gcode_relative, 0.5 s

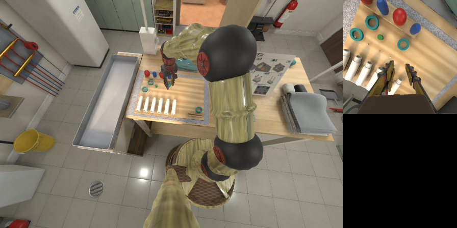R 553 241 109, 0 0 -100, 51 -86 0, 35. Base. Camera 35 198 796, 38 2 -92, 6 -100 0

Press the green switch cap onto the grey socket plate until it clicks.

G91 G1 X6.0 Y15.8 Z-0.7 A0.1 B-0.1 C8.1 S34.7
